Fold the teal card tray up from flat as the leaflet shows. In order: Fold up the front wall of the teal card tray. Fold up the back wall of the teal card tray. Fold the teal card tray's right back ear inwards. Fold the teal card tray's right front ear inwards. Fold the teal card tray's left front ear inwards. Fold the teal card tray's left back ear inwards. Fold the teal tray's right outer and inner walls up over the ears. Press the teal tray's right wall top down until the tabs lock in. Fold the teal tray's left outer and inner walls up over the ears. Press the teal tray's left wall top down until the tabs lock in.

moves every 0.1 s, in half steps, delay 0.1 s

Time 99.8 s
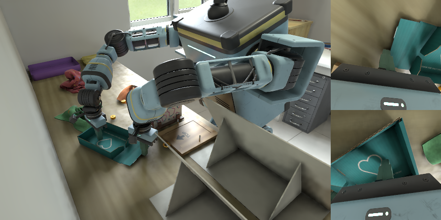C532 R418657440499600499432500573000e439567505 L471655414491600503416491553000e503553359

L481482506510500534500e518494469
L481484506509502536500
L479486507508502533500
L478492509507502526500
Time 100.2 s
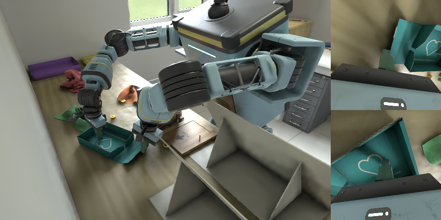C532 R418657440499600499432500573000e439567505 L470652415471595508420471553000e507552353

L477494511504502520510
R496502500500500500510 L504504496497500492508
R496502500500500500505
hold
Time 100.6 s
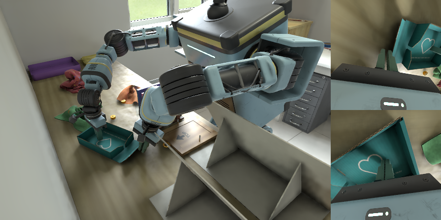C532 R417657440499600499432500573001e439567505 L469652415470595508421470554006e507552353

hold
hold
R500506500 L500506500
R500510500 L498510499
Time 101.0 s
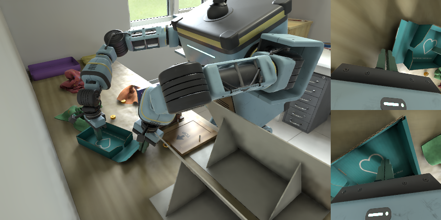C532 R418657439499600499432500573000e439567505 L469652415470595508421470553005e507552353

R500514500 L496514498
R500518500 L494516499499500502500
R500522500 L491516500
L486512502500500504500
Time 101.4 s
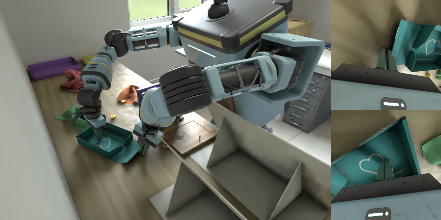C532 R417657439499600499432500573000e439567505 L470655414470595508421470554005e506554353

R502524501 L479508507501502507500
L472506511500502509500
L472502511497500510500
L472498511495500511500
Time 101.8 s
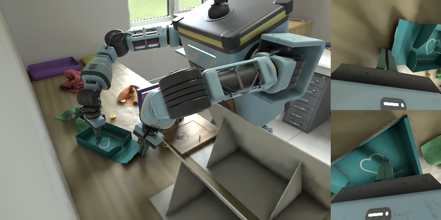C532 R417657440498600499432499573000e439567505 L468655415465593507423467555004e506556354

R507524499 L475496510495500511500
L474496512496500512509
L478500509495500511500
L489498504494500508508
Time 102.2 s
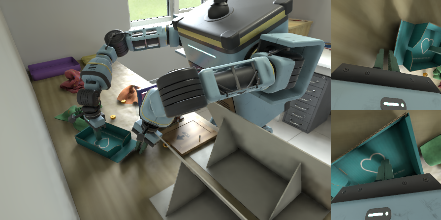C532 R417657440498600499432500573000e439567505 L464654417459591503425464556013e504557356

L495498502496500504500
L495502502495500502507
L496504500494500499500
L496504500495500497500
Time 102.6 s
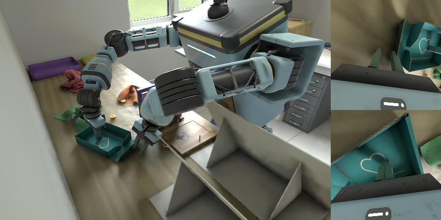C532 R417657440498600499432499573000e439567505 L464654417457590499426466558027e503557359

hold
hold
hold
L494502504500498500500
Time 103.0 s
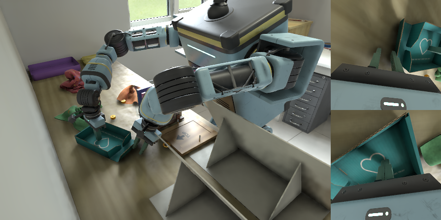C532 R417657440498600499432499573000e439567505 L464654417458591499426466558027e503557359

L488500505
L485494508502500501500
L482488509503502504500
L476482513506504510500
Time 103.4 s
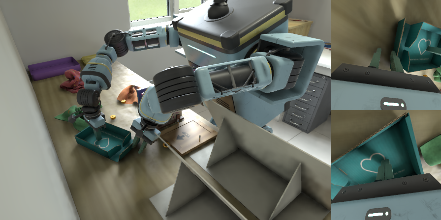C532 R417657440498600499432499573000e439567505 L462652419457590499426465557027e503556360

L470478516508504515503
L470480516509504513500
L470482516507504512507
L471488517506504510500e496500507
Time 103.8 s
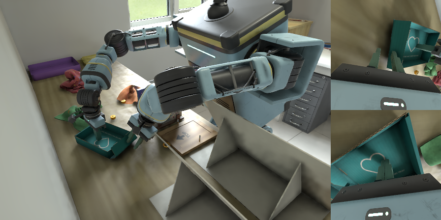C532 R417657440498600499432499573000e439567505 L456648422448585506431454557034e503556359

L471494517504502506503
L471498519504502506500
L471502517505504507500
L475502514
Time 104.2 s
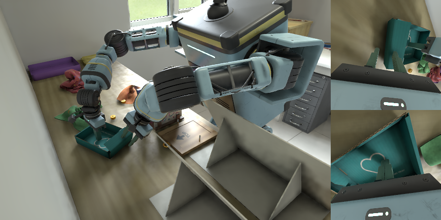C532 R417657440498600499432499573000e439567505 L451647426444582509435450556037e502557361

L478500514502502501489
L481500511
L485500508497500496483
L489504504495498491500
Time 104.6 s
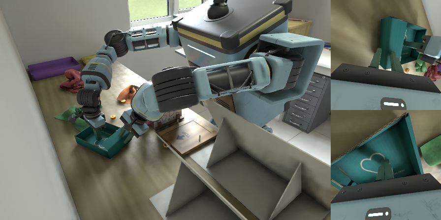C532 R417657440498600499432499573000e439567505 L447646428445583509434451557016e501557363

L496510498495496484500
L498512499495494479500
L498514499492494476500
L500514500489494472500
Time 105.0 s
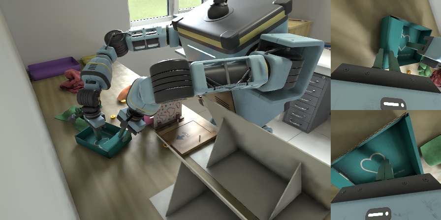C532 R417657440498600499432499573000e439567505 L447647428458591503426464556016e499554369

L500514500487492471500
L500518500486492469500
L500522500487494467500
L502524501488496470500e491546531
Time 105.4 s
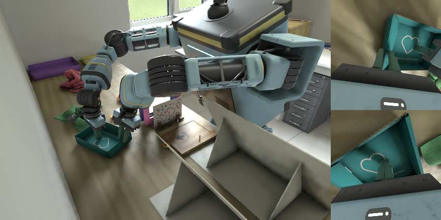C532 R417657440498600499432499573000e439567505 L447649429476597493418484555016e497556377

L503528499490496475500
L503530499493496479500
L504528497495498484500
L504524496497500492490
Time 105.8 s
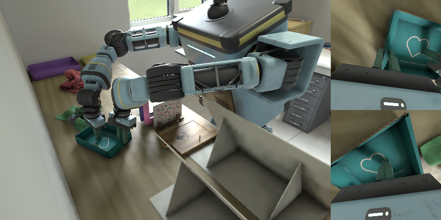C532 R417657440498600499432500573000e439567505 L446652430490599488415498553016e496564383

hold
hold
hold
L505518494496500494500
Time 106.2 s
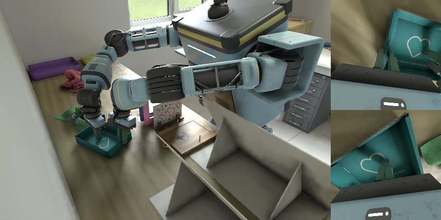C532 R417657440498600499432499573000e439567505 L446652430489599489415497553012e496564382

hold
hold
L502514496496500494510
L499510497496500494508
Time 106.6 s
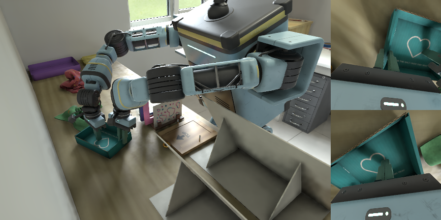C532 R417657440498600499432499573000e439567505 L446652430489599488415497553014e496564382

L498512499
L496512500e501520507
L498514499e502526501
L498514499e503522499
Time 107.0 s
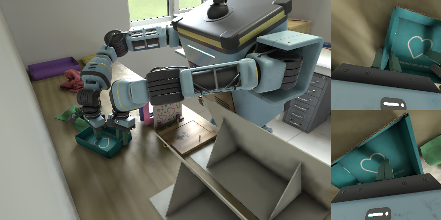C532 R417657440498600499432499573000e439567505 L446655430492599487415500553020e496567384

Le502514501
L499504497
L500504496
L504502493500500500490
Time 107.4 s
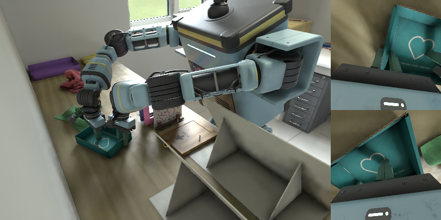C532 R417657440498600499432499573000e439567505 L446655430491599487415500553020e496569383

L505500494500500500486
L505500494
L503498495
hold
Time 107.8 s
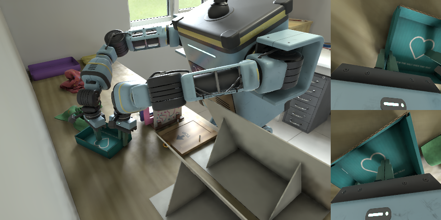C532 R417657439499600499432500573000e439567505 L447655429491599488415498553006e496568381

hold
hold
L498498499499500497497
hold
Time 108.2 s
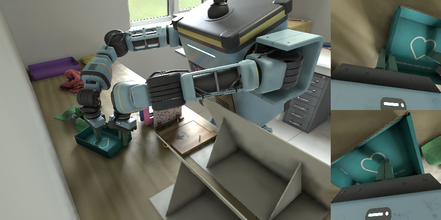C532 R417657439499600499432500573000e439567505 L447655429492599487415500553005e496568382

hold
L498498499500500500506
hold
hold
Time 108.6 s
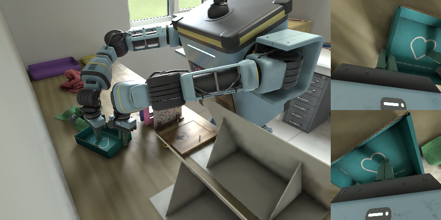C532 R417657439499600499432500573000e439567505 L447655429492599487415500553005e496568382

R503502499504500493500 L498500499
R500480496508502488500
R495456488512502486500 L498502499
R491442482512504484500
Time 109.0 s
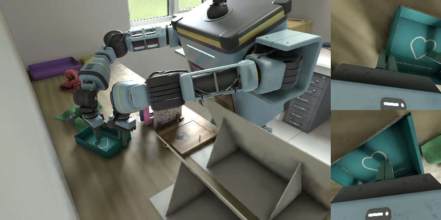C532 R416652438505600504433501574000e439566501 L447655429492599487415500553005e496568382

R498450468517506479500
R507460454520506477500
R519470443521506475500
R531478442518508478500
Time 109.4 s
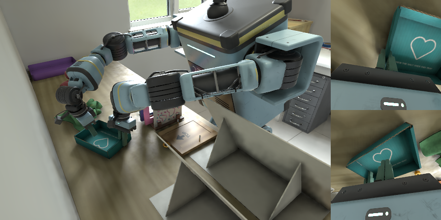C532 R417643429522596517436501577000e443567483 L447655429492599487415500553005e496568382

R545488449514506485500
R557496457510504489500 L502502501
R568506458508504493500
R573508456505502494500
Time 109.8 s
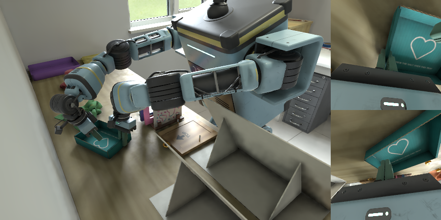C532 R432641417532591524440500580000e449570470 L447655429492599487415500553005e496568382

R562506461504500497500
R545504473503502499500
R525504486501502498500
hold
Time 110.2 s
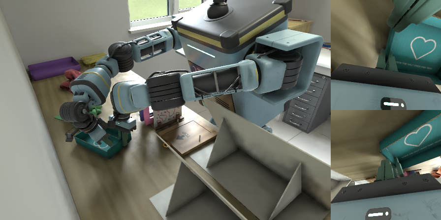C532 R440642412534591525440500580000e451571466 L447655429492599487415500553005e496568382

R500502500
hold
L500502500500500500509
R498506499
R498510499
R500514500
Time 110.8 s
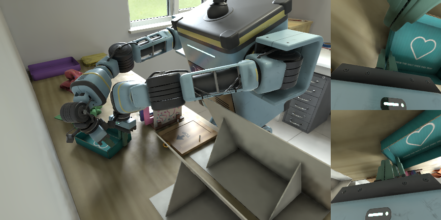C532 R440643412534591525440500580000e452572466 L447655429492599487415500553006e496568382

R500518500
R499518502
R499518502
R500522500
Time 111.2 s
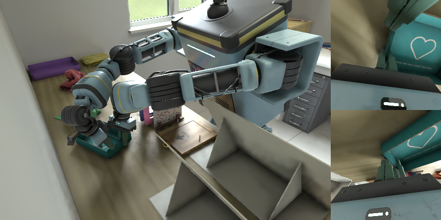C532 R440645412534591525440500580000e452573465 L447655429492599487415500553006e496568382

R500528500
R499532502
R499534502
hold
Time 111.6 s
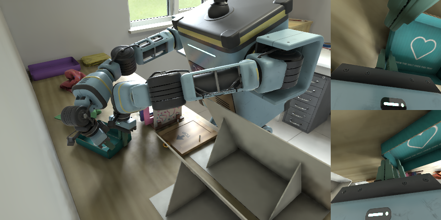C532 R440645412534590526440500580000e453574464 L447656429491599487415499553006e496569382

hold
R499534502
hold
hold
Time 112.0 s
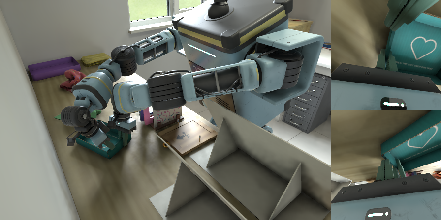C532 R440645412534590526440500580000e453574463 L447656429491599487415499553006e496569382

R499538502
R499540502
R499542502
R499546502
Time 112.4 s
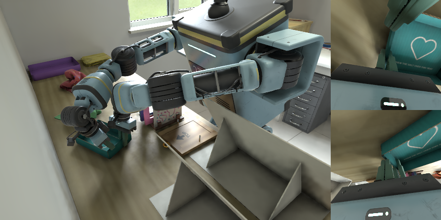C532 R440645412534590526440500580000e454574463 L447656429491599487415499553006e496569382

hold
hold
hold
R499536502497498501500
R499524502
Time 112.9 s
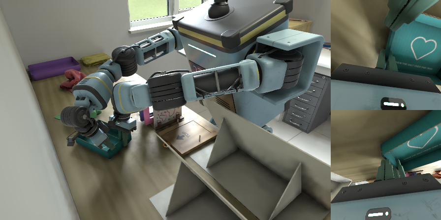C532 R440645412535590526440500580000e454574463 L447656429491599487415499553006e496569382

R499512502496500500500
R499500502495500497500
R497498501493500492500
R497496501491500487500
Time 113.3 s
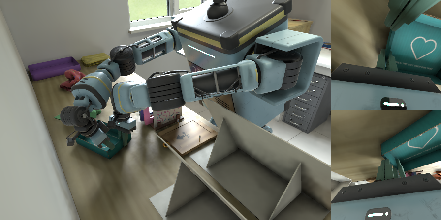C532 R439645412536590524440503580000e452574465 L447656429492599487415500553006e496568382

R496498503488500483500
R496500503486500479500
R499502502490500484500
R499504502495500491500
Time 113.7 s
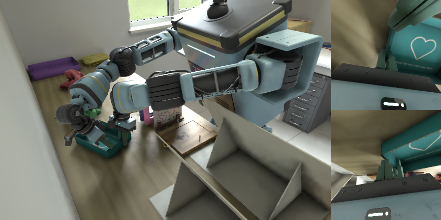C532 R439644412548586516441517579000e452577466 L447655429492599487415500553006e496568382

R500508500
R502512501
R502516501
R502522501
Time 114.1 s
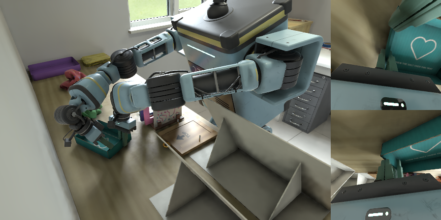C532 R438645413550585516442520579000e453578465 L447656429492599488415500553006e496568382

R502530501
R502536501
R502538501 L499500502
R502540501
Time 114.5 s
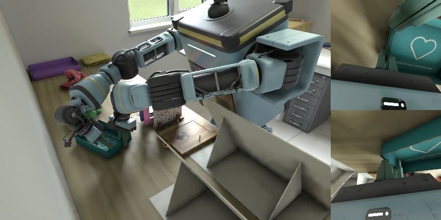C532 R438645413550585515442520579000e455579463 L447656429491599487415500553006e496569382

R502540501
hold
hold
hold
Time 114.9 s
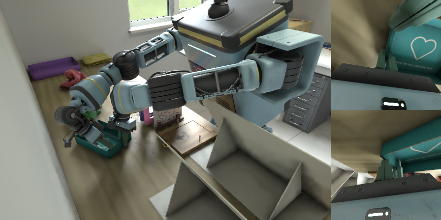C532 R438645413551585516442520579000e455579463 L447656429491599488415499553006e496569382

hold
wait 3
R502544501
R502546501
R502548501
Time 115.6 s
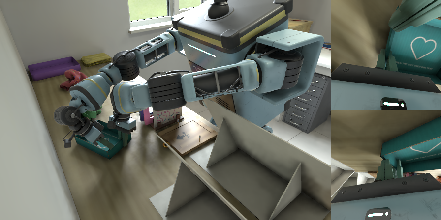C532 R438645412551585516442520579000e455579463 L447656429491599488415499553006e496569382

R502552501
hold
R496504498500500500500 L496502498500500500500
hold
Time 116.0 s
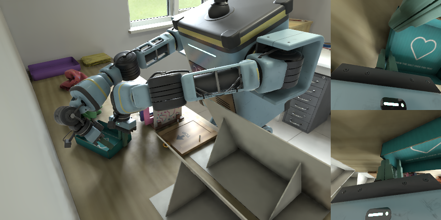C532 R438645413552584516442521579000e456579462 L447656429491599488415499553006e496569382

hold
hold
hold
L497504496500500500505
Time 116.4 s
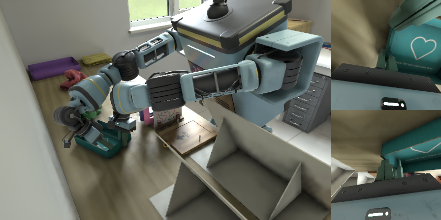C532 R438645412551584516442521579000e455579463 L447656429491599488415499553006e496569381

R499502502
R500502504501500503500 L498504499
R500500504
R501500503501502503500
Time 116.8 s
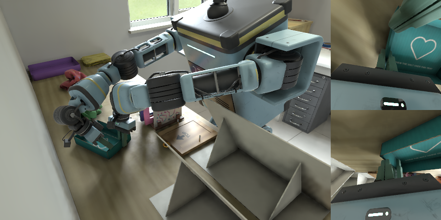C532 R438645413550585516441520579000e454578465 L446656428491599488415499553005e496569382

hold
L499502502
R500506500
R502508501
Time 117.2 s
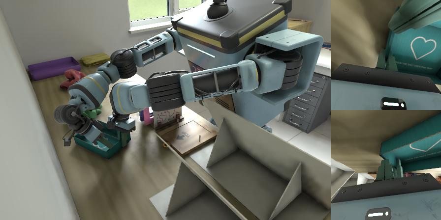C532 R438645413550585515442519579000e453578466 L446656429491599488415499553005e496569382

R502512501
R502520501
R502528501
R502536501
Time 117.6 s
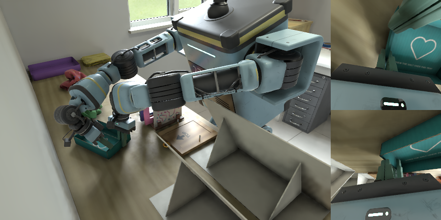C532 R438645413550585515442520579000e454578464 L446656429491599488415499553005e496569382

R502540501
R502544501
hold
hold
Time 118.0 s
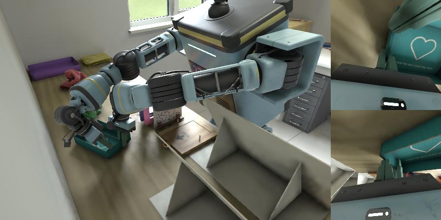C532 R438645413551585516442520579000e455579462 L446656429491599488415499553005e496569382

hold
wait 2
L499502502499500497510
L496502503498500499512
L492500503498500499500
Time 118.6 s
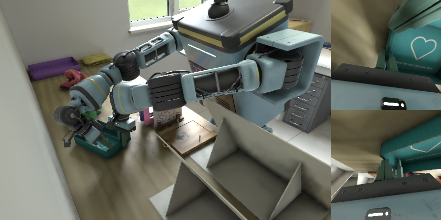C532 R438645413551585515442520579000e456579462 L446656429491599488415499553017e496569382

L490500502498500499500
L491500500
L492500498
hold
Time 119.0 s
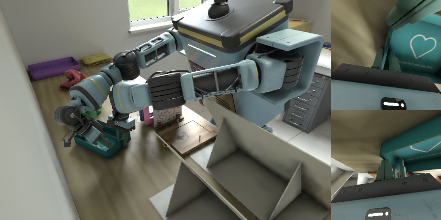C532 R438645413551585515442520579000e455579462 L446656430492599487415500553017e496569384

L496502498500502500503
R502538501
R502530501
R502520501
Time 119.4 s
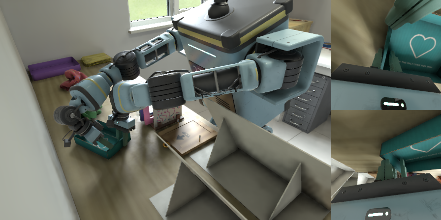C532 R438645413551585516442520579000e455579463 L446656430491599487416500554020e496569384

R503508499
R503500499
R503494499
R500494500
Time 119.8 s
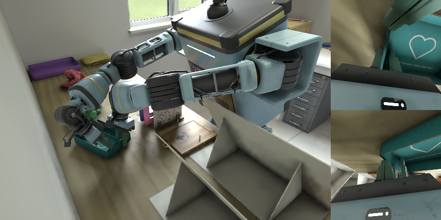C532 R438645413550585516442519579000e453578466 L445655430491599487416500554020e496569384

R500498500
L500504500
hold
hold
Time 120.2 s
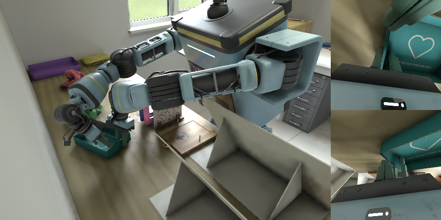C532 R438644412550585515442519579000e453577466 L445655430491599487416500554020e496569384

hold
R502504501 L502504501
R502506501 L503506504
hold
L500502500
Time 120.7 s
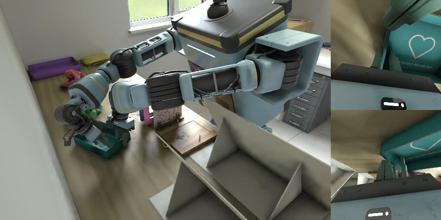C532 R438644413550585515442519579000e453577466 L445656430491599487416500554020e496569384

hold
hold
R497498501498496499500
R494492504496492500500
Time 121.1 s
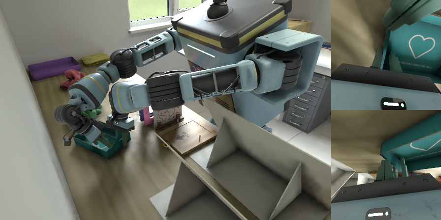C532 R438644413550585516441520578000e453577466 L445656430491599487416500554020e496569384

R491490505495492502500
R485492508496494503500
R477496515496498503500
R471502523497502505500
